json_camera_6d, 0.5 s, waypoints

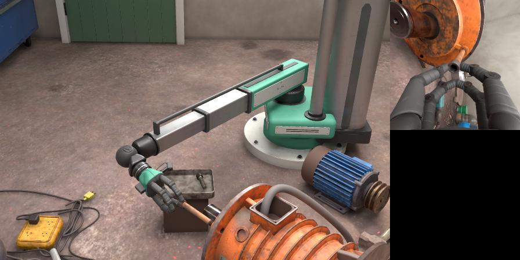R -56 226 1388, 67 57 -48, 1 -65 -76, 16, tips 18 -17 147, 18 15 144, -18 6 143, -18 -4 143. Camera 1184, -1 -86 -51
{"arm": {"position": [-0.056, 0.226, 1.388], "rotation": [0.742, -0.505, 0.441, 0.010, -0.650, -0.760], "gripper": 0.016, "thumb": [0.018, -0.017, 0.147], "index": [0.018, 0.015, 0.144], "middle": [-0.018, 0.006, 0.143], "ring": [-0.018, -0.004, 0.143]}}

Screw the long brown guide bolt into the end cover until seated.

{"arm": {"position": [-0.050, 0.232, 1.406], "rotation": [0.380, -0.768, -0.516, -0.650, 0.176, -0.739], "gripper": 0.001, "thumb": [0.019, 0.009, 0.134], "index": [0.017, -0.011, 0.132], "middle": [-0.018, -0.016, 0.130], "ring": [-0.018, 0.018, 0.130]}}
